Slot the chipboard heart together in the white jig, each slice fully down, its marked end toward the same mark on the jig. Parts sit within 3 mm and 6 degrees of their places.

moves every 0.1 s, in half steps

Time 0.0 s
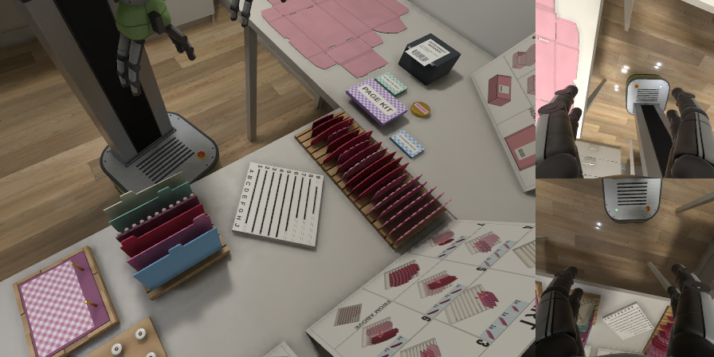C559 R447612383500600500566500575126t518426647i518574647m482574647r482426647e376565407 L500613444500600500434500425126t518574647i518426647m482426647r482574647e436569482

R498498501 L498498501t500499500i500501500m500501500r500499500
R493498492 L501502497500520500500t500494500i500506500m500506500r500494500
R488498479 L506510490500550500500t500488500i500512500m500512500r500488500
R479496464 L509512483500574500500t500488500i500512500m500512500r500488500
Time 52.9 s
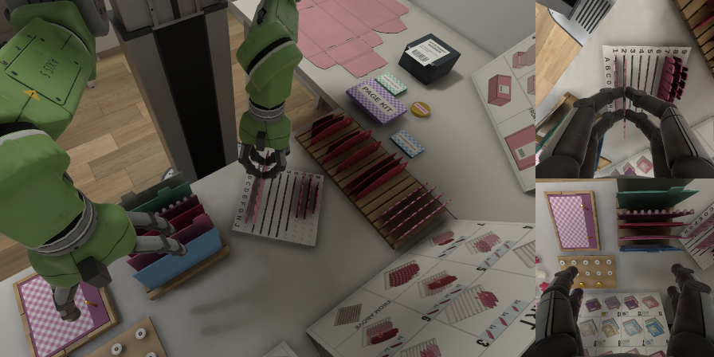C559 R456606276500600500583500556126t518426647i518574647m482574647r482426647e436558349 L503637336499600490598499479000t519505646i518494646m482495645r482506645e512582419

L499542504
L500524503
L500510503
L500502503
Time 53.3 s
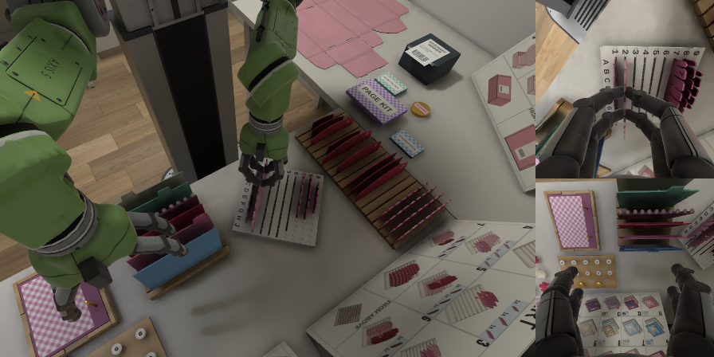C559 R456606276500600500583500556126t518426647i518574647m482574647r482426647e436558349 L503643336499599490598499479000t519505646i518494646m482495645r482506645e512583419

L500502503
hold
hold
hold
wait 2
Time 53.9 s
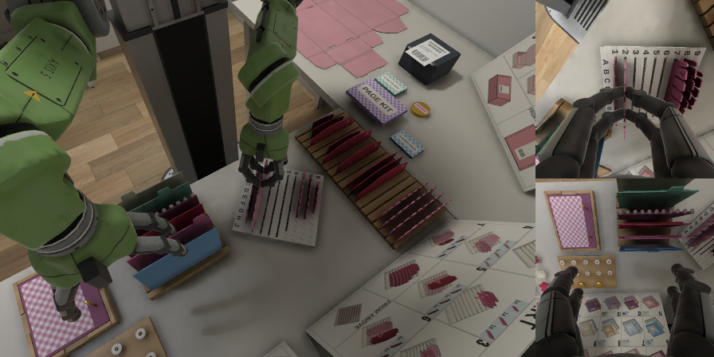C559 R456606276500600500583500556126t518426647i518574647m482574647r482426647e436558349 L503644336498599490598499479000t519505646i518494646m482495645r482506645e512583419

L501498504
hold
L500500503
hold
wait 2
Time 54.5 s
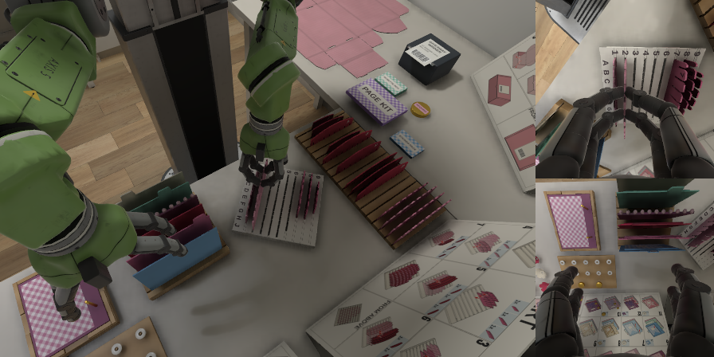C559 R456606276500600500583500556126t518426647i518574647m482574647r482426647e436558349 L503644336498599490598499479000t519505646i518494646m482495645r482506645e512583420

L501500501501500504500
L501504501501502507500
hold
L500504503
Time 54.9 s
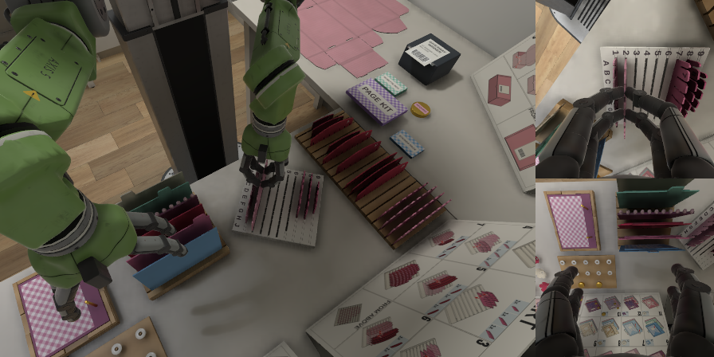C559 R456606276500600500583500556126t518426647i518574647m482574647r482426647e436558349 L503644336495599491598503478000t519505646i518494646m482495645r482506645e512583419

L500506503
L500508503
L500506500
L500506500
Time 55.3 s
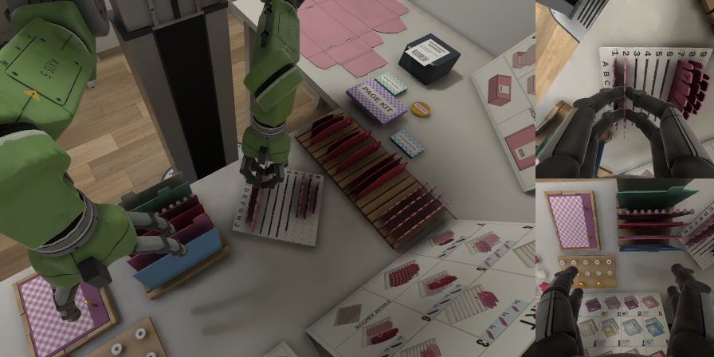C559 R456606276500600500583500556126t518426647i518574647m482574647r482426647e436558349 L503646336495599491598503478000t519505646i518494646m482495645r482506645e512583419

L500508503
L500508503
L500506503
L500506503
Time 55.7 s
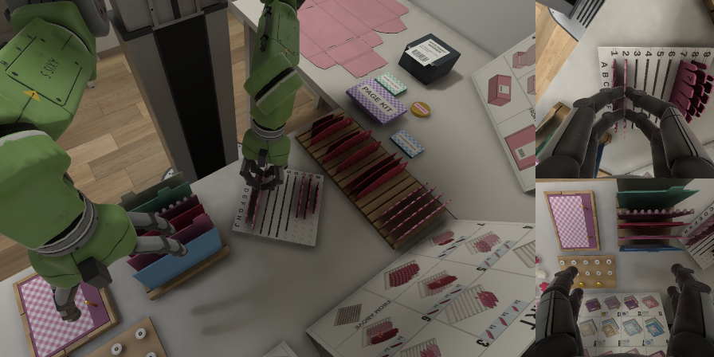C559 R456606276500600500583500556126t518426647i518574647m482574647r482426647e436558349 L503648336495599491598503478000t519505646i518494646m482495645r482506645e512584419

hold
hold
hold
L500498503t500483491i500526485m500524486r500477487
L500496503t500499500i500501500m500501500r500499500
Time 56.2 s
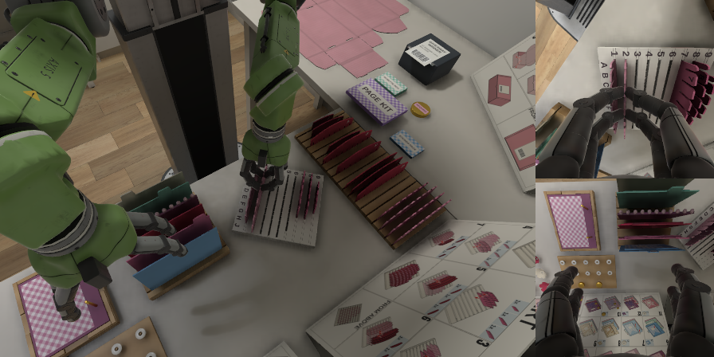C559 R456606276500600500583500556126t518426647i518574647m482574647r482426647e436558349 L503648336495599491598503478000t519505646i518494646m482494645r482506645e512584419

Lt500501500i500499500m500499500r500501500
L501496501t500501500i500499500m500499500r500501500
Lt500501499i500499499m500499499r500501499
L499496501t500502499i500498499m500498499r500502499
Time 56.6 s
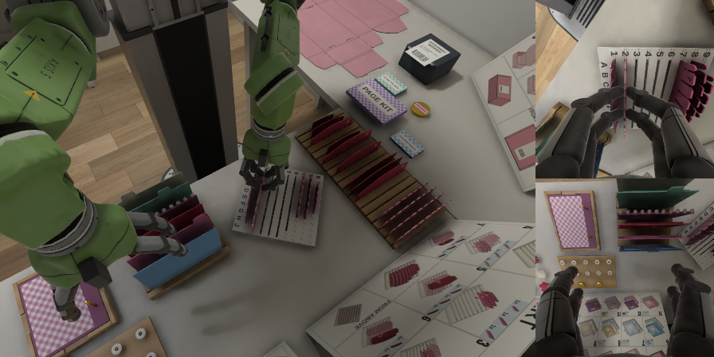C559 R456606276500600500583500556126t518426647i518574647m482574647r482426647e436558349 L504648336495599491598503478001t519508646i518491647m482492646r482509646e512584419

L499492501t500506500i500494500m500494500r500506500
L500488503t500506500i500494500r500506501
L500486503r500504501
L501482501t500498501i500502500m500501501r500499501
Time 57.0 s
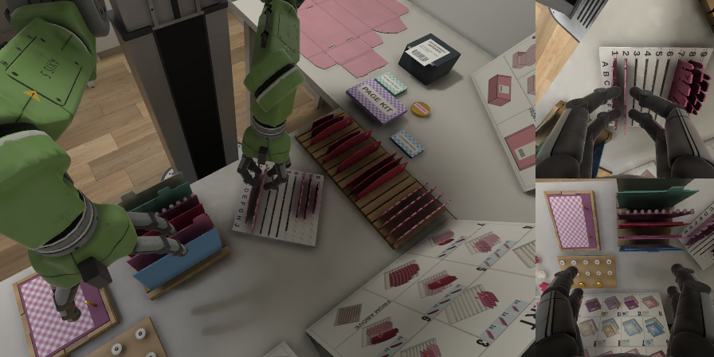C559 R456606276500600500583500556126t518426647i518574647m482574647r482426647e436558349 L503646336495599491598503478012t519514646i518486646m482487646r482514646e512583419

L513474501t500496499i500507498m500506498r500495498
L530468501500502500500t500486494i500522490m500521491r500480491
L548470500500508500500t500498499i500503499m500503499r500497499
L566478499499514499500t500491496i500512494m500513494r500487494
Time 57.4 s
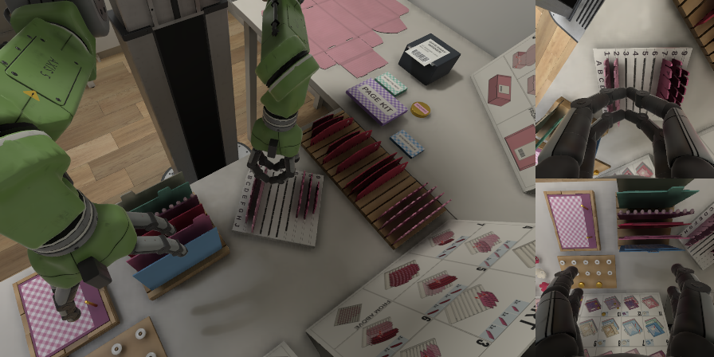C559 R456606276500600500583500556126t518426647i518574647m482574647r482426647e436558349 L509640336495599491597503476000t519508644i518496643m482495644r482507644e512582419

L585484497500522497500t500503502i500494503m500494503r500504503
L599490495499526496500t499500500i500501500m500502500r500499500
L610492495499532496500t500504502i500494503m500495502r500504502
L617492496499538496500
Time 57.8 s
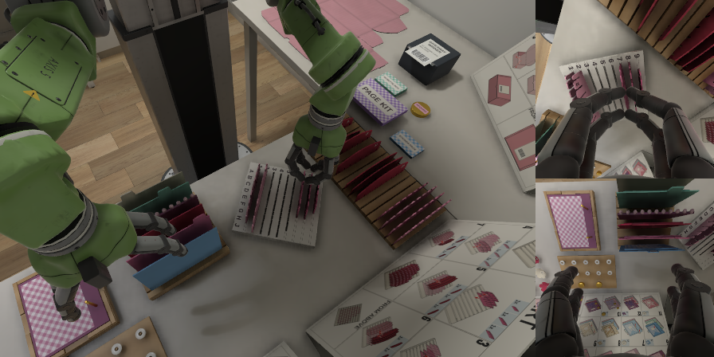C559 R456606276500600500583500556126t518426647i518574647m482574647r482426647e436558349 L530637335494599491591501457000t518509645i518493645m482493645r482508645e515582415

L619494497497540494500r500503502
L619498497496540493500m500498501r500502501
L620502496496538493500
L619506495497538494500
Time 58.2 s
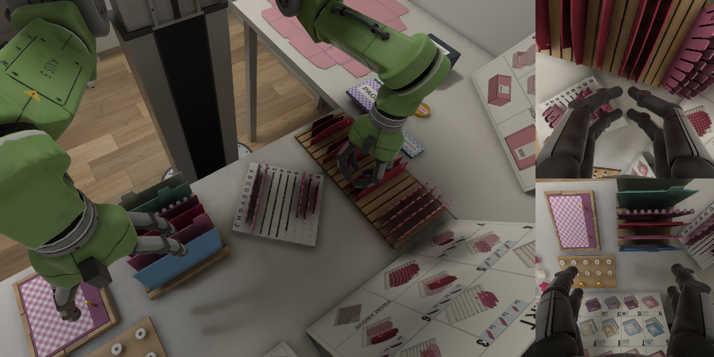C559 R456606276500600500583500556126t518426647i518574647m482574647r482426647e436558349 L556637334494599490574497433006t519511646i518489646m482489646r482511647e523581408

L612508496497534494500
L602508497497528494500
L588508497497520494500
L571508497499514496500
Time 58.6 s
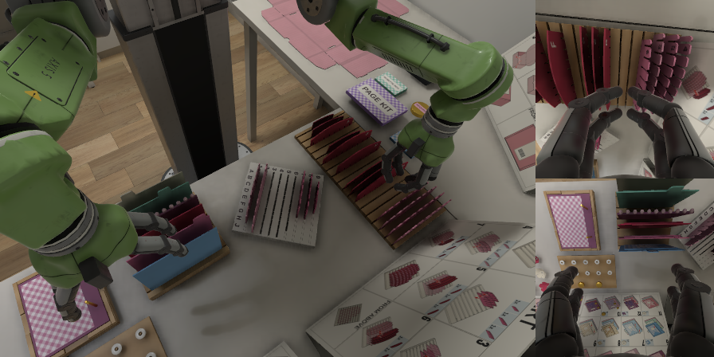C559 R456606276500600500583500556126t518426647i518574647m482574647r482426647e436558349 L578639333494599489558495419006t519511646i518489646m482489647r482511646e534579400

L551512500
L534516500499502499500
L517512500
L504506501
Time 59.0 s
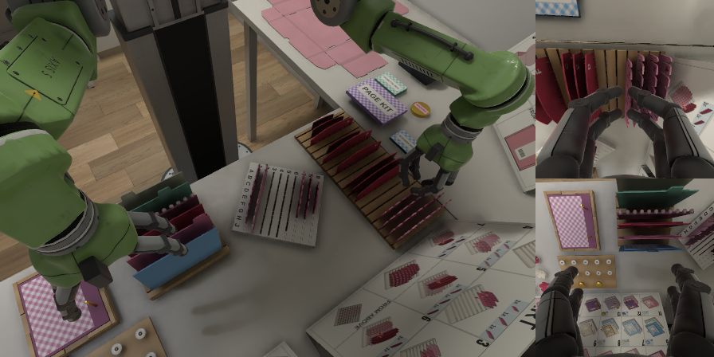C559 R456606276500600500583500556126t518426647i518574647m482574647r482426647e436558349 L587642332494599489555495417006t519511646i518489646m482489647r482511646e539577397

L499502501
hold
hold
hold
hold
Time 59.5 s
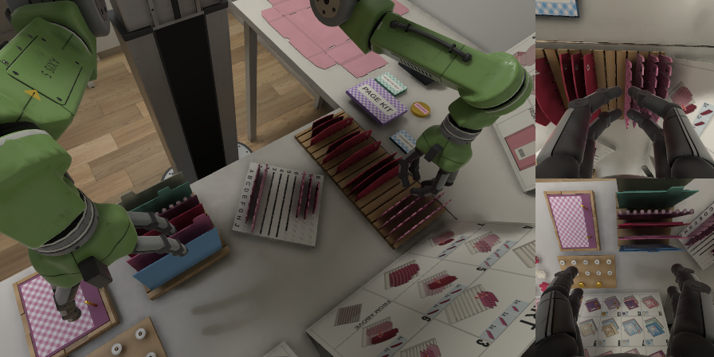C559 R456606276500600500583500556126t518426647i518574647m482574647r482426647e436558349 L587642332494599489555494417006t519511646i518489646m482489647r482511646e539577397

L501506496
L504512490
L503510492
L500508500
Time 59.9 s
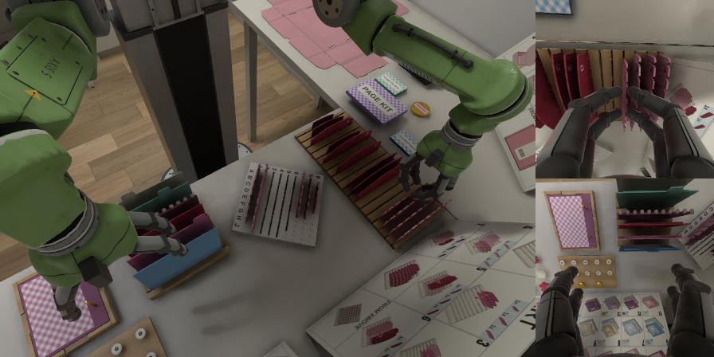C559 R456606276500600500583500556126t518426647i518574647m482574647r482426647e436558349 L587644331494599489555494417006t519511646i518489646m482489647r482511646e540577395

L496506504
L494506508
L494506508
L496506507
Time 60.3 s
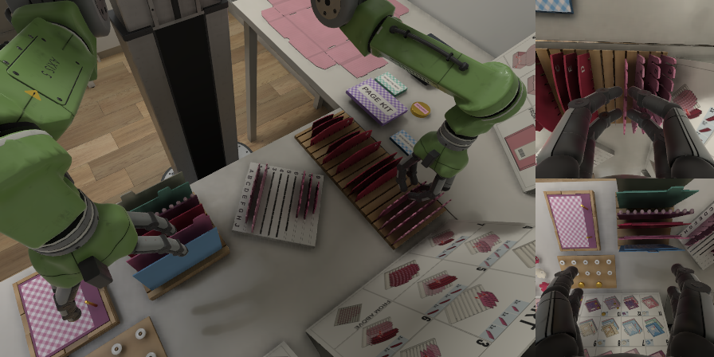C559 R456606276500600500583500556126t518426647i518574647m482574647r482426647e436558349 L587646332494599489555494417006t519511646i518489646m482489647r482511646e539578396

hold
L500502500t500498500i500502500m500503500r500497500
Lt500495500i500505500m500505500r500495500
hold
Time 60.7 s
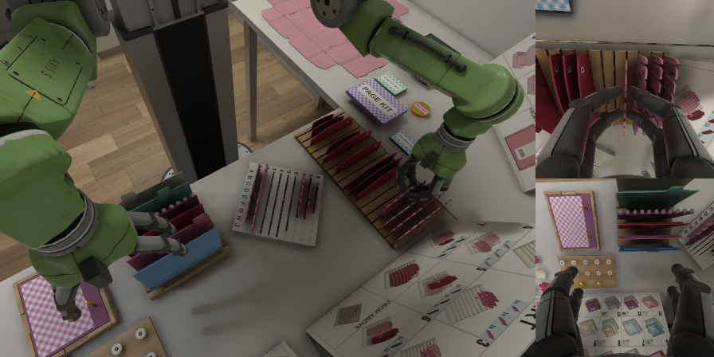C559 R456606276500600500583500556126t518426647i518574647m482574647r482426647e436558349 L587647332494599489555494417003t519509646i518491647m482491647r482509647e539578396

Lt500495500i500505500m500505500r500495500
Lt500494497i500509496m500510496r500491496
Lt500482489i500527483m500528483r500473483
Lt500471480i500540468m500541467r500460468
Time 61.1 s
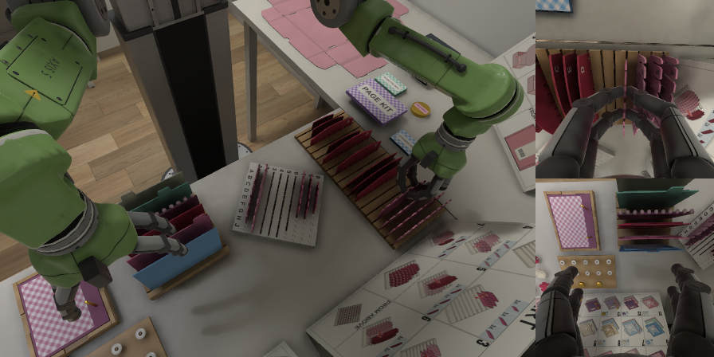C559 R456606276500600500583500556126t518426647i518574647m482574647r482426647e436558349 L587647332494599489555494417000t519507646i518493646m482493647r482506646e539578396

Lt500469478i500543464m500544463r500457464
L499496501i500542465m500543464r500458465
L499484501i500542466r500459466
L496470501
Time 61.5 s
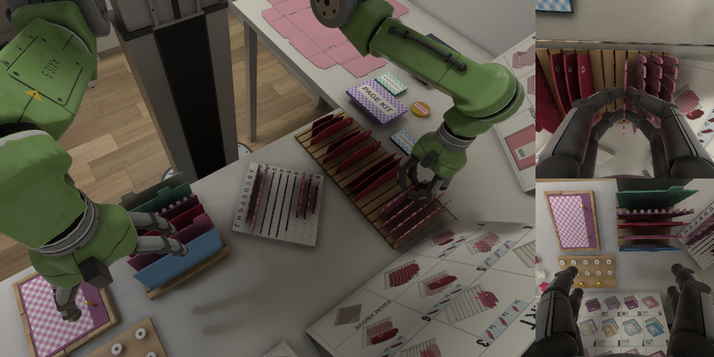C559 R456606276500600500583500556126t518426647i518574647m482574647r482426647e436558349 L587646332494599489555494417000t519505645i518494645m482494646r482505645e539578396

L493456501
L487446501500502500500
L476434496
L459432493501498501500
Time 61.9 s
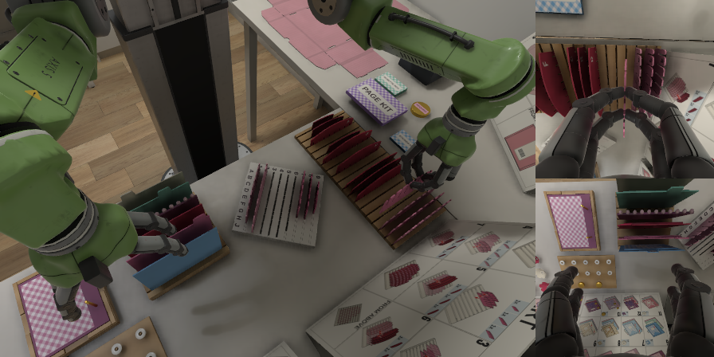C559 R456606276500600500583500556126t518426647i518574647m482574647r482426647e436558349 L584634331495599489555493417000t519505645i518494645m482494646r482506645e537577397

L431448496501486501500e467504510
L404468500503472503500e452514522
L387484505504458504500
L381490508504450504500
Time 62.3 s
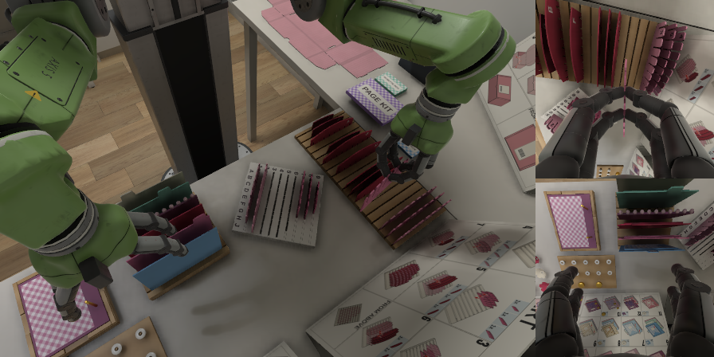C559 R456606276500600500583500556126t518426647i518574647m482574647r482426647e436558349 L565626331497599489570495429000t519505645i518494645m482494646r482506645e527578402

L378496508503446506500
L378500508503444506500
L381506508503448506500
L384510508501454507500
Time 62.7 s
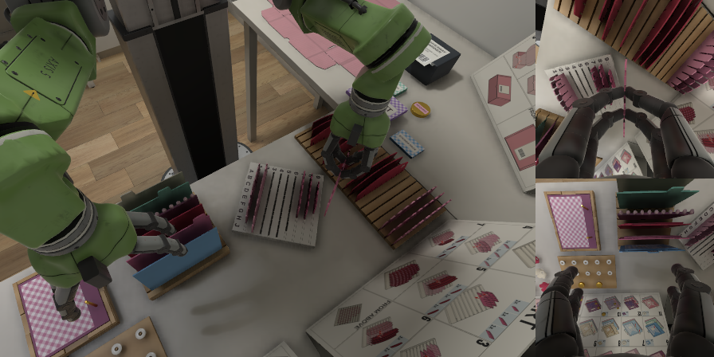C559 R456606276500600500583500556126t518426647i518574647m482574647r482426647e436558349 L540626332499599490592497461000t519505645i518494645m482494646r482506645e517579411

L394520507500466506500
L412532505501478504500
L448550504500488503500
L479560504
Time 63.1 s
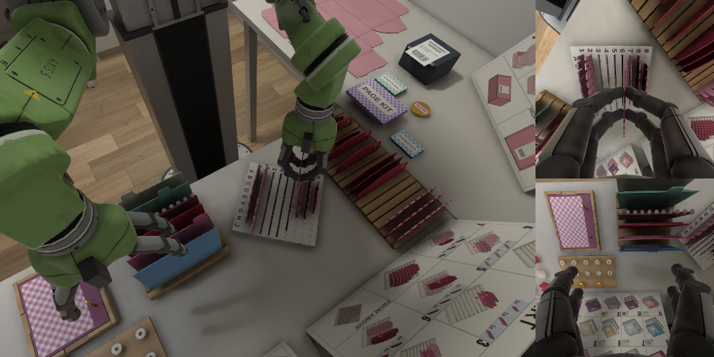C559 R456606276500600500583500556126t518426647i518574647m482574647r482426647e436558349 L522633333499599490598499479000t519505645i518494645m482494646r482506645e514580415

L494554503
L500540503
L501522501
L500510503
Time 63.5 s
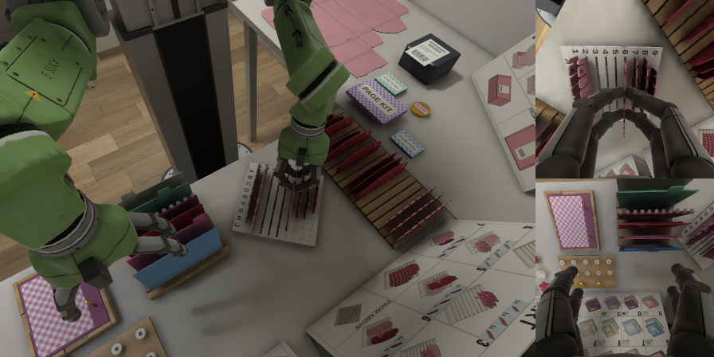C559 R456606276500600500583500556126t518426647i518574647m482574647r482426647e436558349 L521642333498599490598500479000t519505645i518494645m482494646r482506645e514582416

L500504503500500500500
hold
hold
hold
L500502503500500503500
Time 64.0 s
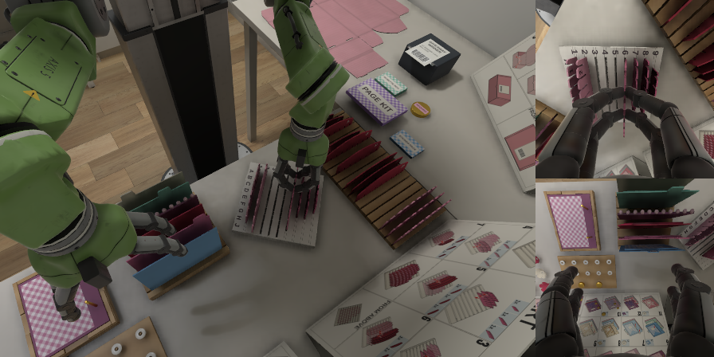C559 R456606276500600500583500556126t518426647i518574647m482574647r482426647e436558349 L521643333498599490598500479000t519505645i518494645m482494646r482506645e514582416

L501504504500500506500
L501504504499500504500
L499504504
L499506504
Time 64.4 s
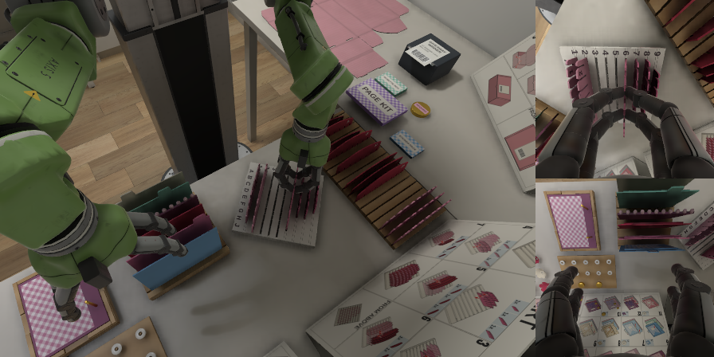C559 R456606276500600500583500556126t518426647i518574647m482574647r482426647e436558349 L521644333495599490598502479000t519505645i518494645m482494646r482506645e514583416

L500506503
L499506501
L499508501
L500508503
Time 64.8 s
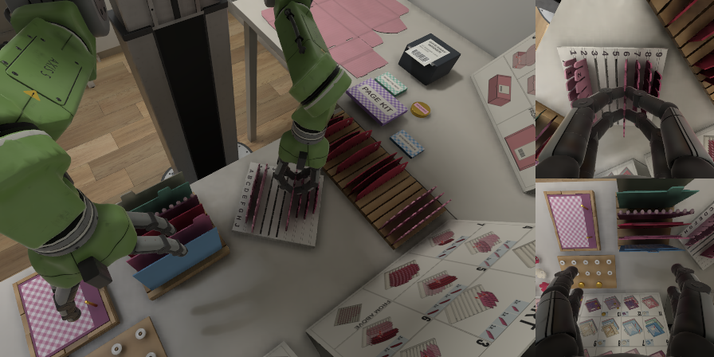C559 R456606276500600500583500556126t518426647i518574647m482574647r482426647e436558349 L521646333495599490598502479000t519505645i518494645m482494646r482506645e514583416

L500508503
L500506503
hold
hold
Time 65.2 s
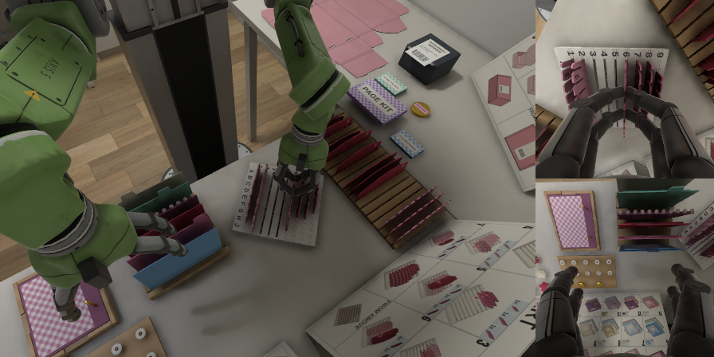C559 R456606276500600500583500556126t518426647i518574647m482574647r482426647e436558349 L521647333496599490598502479000t519505645i518494645m482494646r482506645e514583416

L500498503t499476485i500536474m500536473r500465475
Lt500490495i500516492m500516492r500485492
L500496503t500501500i500500501m500500501r500500501
Li500499500m500499500r500501500
L500496503t500501500i500499500m500498500r500501500
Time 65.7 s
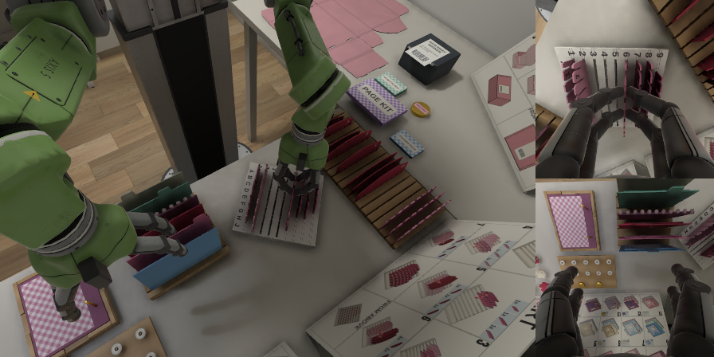C559 R456606276500600500583500556126t518426647i518574647m482574647r482426647e436558349 L521647333496599490598502479000t519508646i518492647m482492647r482508647e514583417

L501494501t500501499i500498499m500498499r500501499
L500492500t500504499i500495499m500495499r500505499
L500490500t500506500i500494500m500494500r500506500
L500486503t500505501
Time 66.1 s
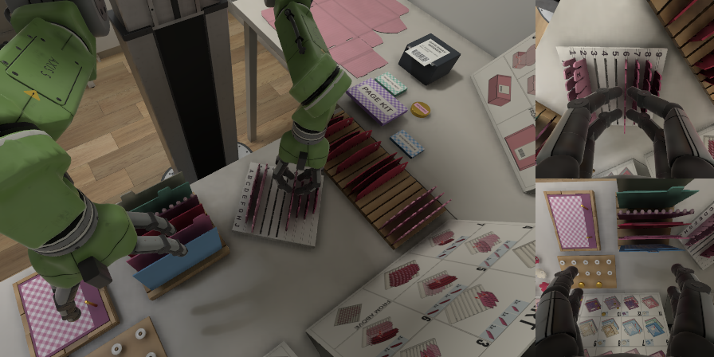C559 R456606276500600500583500556126t518426647i518574647m482574647r482426647e436558349 L521645333496599490598502479007t519511645i518488646m482488646r482511646e514583416

L503480503t500500502i500501501m500501501r500500501
L513476501500502500500t500494499i500510497m500510497r500491497
L531472500500506500500t500499500i500501500m500501500r500499500
L552476499501512499500t500494498i500508497m500508497r500493497
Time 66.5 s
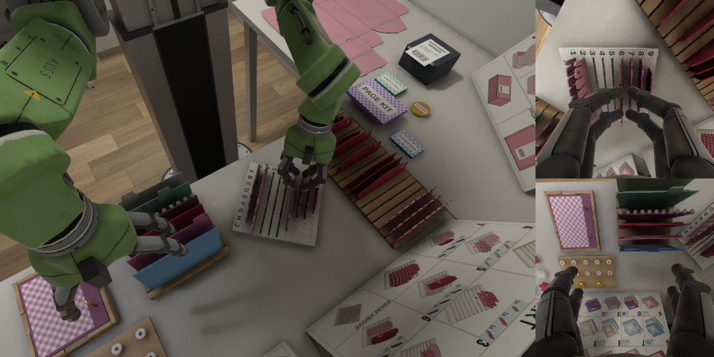C559 R456606276500600500583500556126t518426647i518574647m482574647r482426647e436558349 L524640333495599489597502477001t519510646i518492645m482492645r482508645e514582416

L568482497500518497500t500501501i500497502m500497502r500503502
L585486497499526496500m500498501
L598488496499534496500r500503502
L609490493499540496500
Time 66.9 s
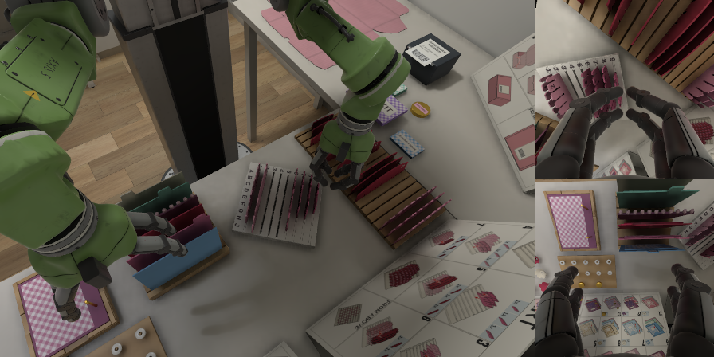C559 R456606276500600500583500556126t518426647i518574647m482574647r482426647e436558349 L542637332495599490591500459004t519510646i518490647m482490646r482511646e518581410

L616494495497544494500
L620498496496546493500
L617502496496546493500
L610506495497542494500
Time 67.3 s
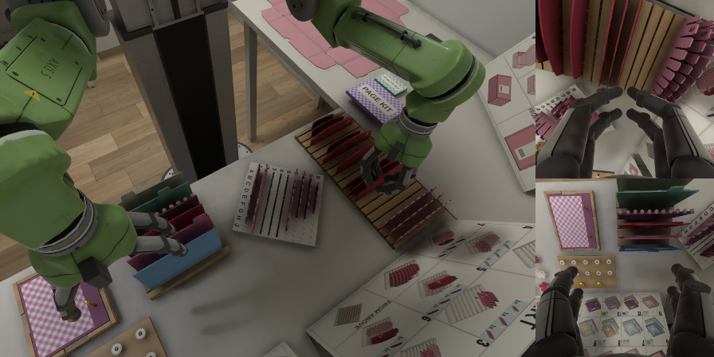C559 R456606276500600500583500556126t518426647i518574647m482574647r482426647e436558349 L568637331494599489572497431005t519510646i518489647m482489646r482511646e528579402

L600508496497534494500
L585508497497526494500
L569510499499518496500
L551514497499510496500
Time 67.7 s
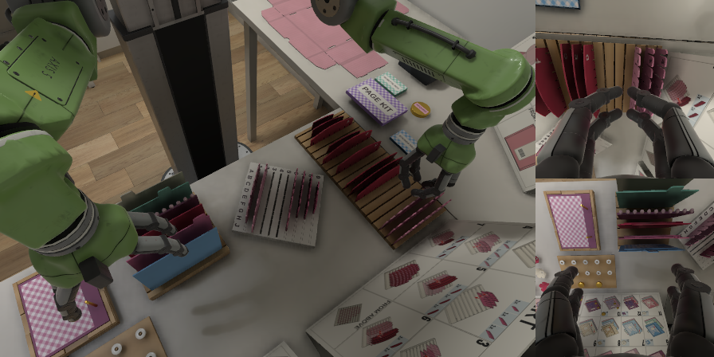C559 R456606276500600500583500556126t518426647i518574647m482574647r482426647e436558349 L587639330494599490556495417005t519510646i518489647m482489646r482511646e540575395

L535516499
L516512501499500499500
hold
L497502500
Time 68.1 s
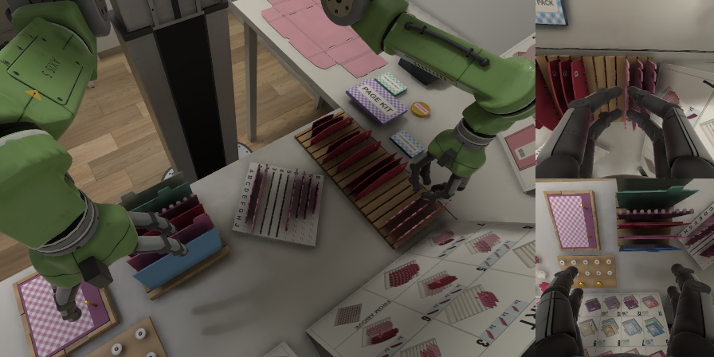C559 R456606276500600500583500556126t518426647i518574647m482574647r482426647e436558349 L592642330494599489555494417005t519510646i518489647m482489646r482511646e543574393

hold
hold
hold
hold
L500506497
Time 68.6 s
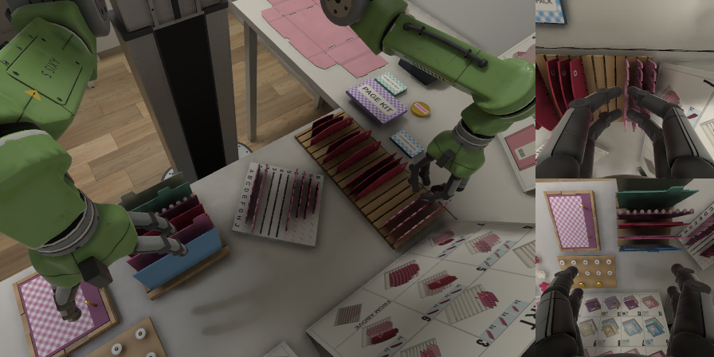C559 R456606276500600500583500556126t518426647i518574647m482574647r482426647e436558349 L592642329495599489555494417005t519510646i518489647m482489646r482511646e543575393

L503512494
L501512496
L499510499
L496510504
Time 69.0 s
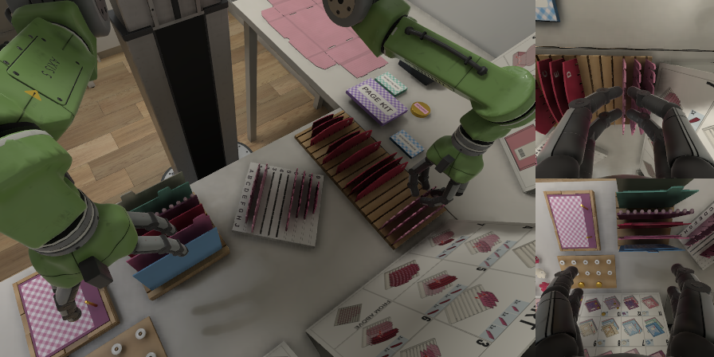C559 R456606276500600500583500556126t518426647i518574647m482574647r482426647e436558349 L592645328495599489555494417005t519510646i518489647m482489646r482511646e543574392

L494510508
L494506506
L499502501t500497500i500503500m500502500r500498500
Lt500495500i500506500m500504500r500495500
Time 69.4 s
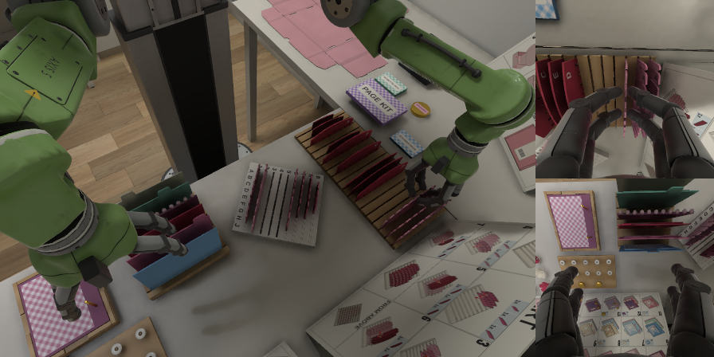C559 R456606276500600500583500556126t518426647i518574647m482574647r482426647e436558349 L591647329495599489555494417004t519510647i518489647m482489646r482511646e543575392

L499500501m500504500
Lt500498500i500502499m500505500r500495500
Lt500494497i500510495m500508496r500492496
Lt500481489i500528483m500526485r500474484
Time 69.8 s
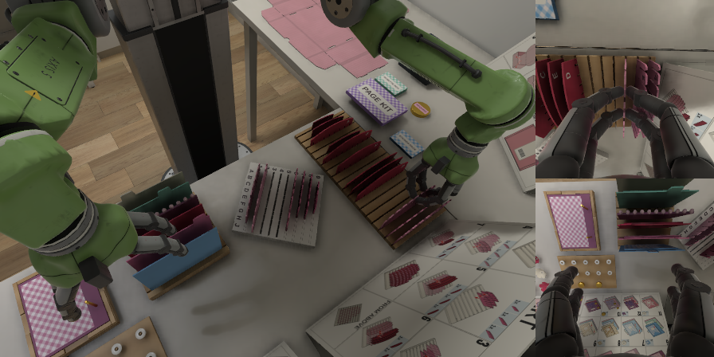C559 R456606276500600500583500556126t518426647i518574647m482574647r482426647e436558349 L591647329495599489555494417000t519507647i518492647m482492647r482507647e543575392

Lt500470480i500542469m500539470r500460470
Lt500468477i500545463m500543465r500457465
L499496501r500458466
L499484501m500542466r500459466
